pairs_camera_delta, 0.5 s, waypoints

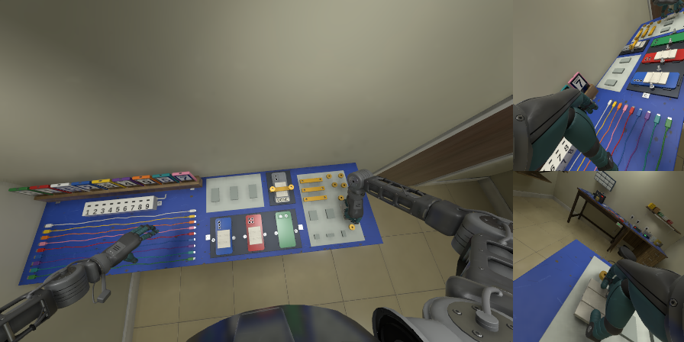R 448 200 840, 0 37 93, 10 92 -37, 28, tips 16 17 107, 16 76 108, 6 44 74, -10 41 66. L -423 283 652, 0 37 93, -44 84 -33, 96, tips 15 12 123, 21 -106 124, 4 -106 125, -13 -107 122. Base. Head -9 69. Camera 865, 0 -36 -93

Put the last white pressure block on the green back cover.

R: position x=+0 y=+2 z=+5 rotation rx=+0.5 ry=+0.0 rz=+0.0 grip=-7 thumb thumb_x=+0 thumb_y=+5 thumb_z=+0 index index_x=+0 index_y=-5 index_z=+0 middle middle_x=+0 middle_y=+0 middle_z=+0 ring ring_x=+0 ring_y=+0 ring_z=+0 | L: position x=+0 y=+0 z=+0 | base forward=+0 left=+0 turn_left=+0.0 | head pan=-0.1 tilt=+0.0
